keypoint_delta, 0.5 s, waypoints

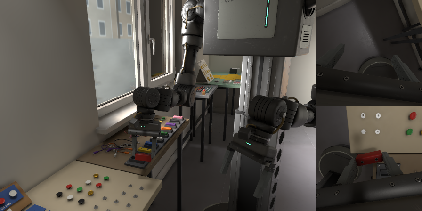R -63 387 727, -8 99 -11, -98 -6 17, 59. L 218 372 530, -35 92 -18, -47 0 88, 110. Base. Camera 1235, -1 27 96, 100 2 0

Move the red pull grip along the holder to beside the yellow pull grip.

R500500500490500501509501498 L499500500 B500500376
